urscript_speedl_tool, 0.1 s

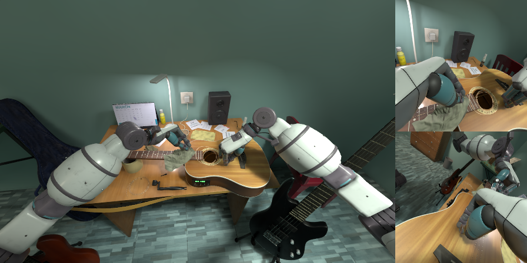R 135 532 414, -7 100 -1, -98 -7 -18, 0, tips 15 54 151, 25 62 154, 9 56 80. L -50 479 467, 67 73 -9, -14 1 -99, 0, tips 14 -51 153, 25 -66 155, 9 -56 79. Base. Head -6 40. Camera 637, 0 64 77, 100 0 0

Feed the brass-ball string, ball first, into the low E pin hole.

speedl(in_tool([0.000, 0.007, -0.100, 0.00, 0.00, 0.00]), a=5) # right
rq_move(255) # right
set_thumb([-0.010, -0.130, 0.030]) # right
set_index([-0.030, 0.152, 0.040]) # right
set_middle([0.000, 0.000, 0.056]) # right
speedl(in_tool([0.000, 0.000, 0.000, 0.00, 0.00, 0.00]), a=5) # left
rq_move(254) # left
set_thumb([0.000, 0.000, 0.000]) # left
set_index([0.000, 0.000, 0.000]) # left
set_middle([0.000, 0.000, 0.000]) # left
set_base([0.002, 0.002, 0.01])
set_head([0.00, 0.00])
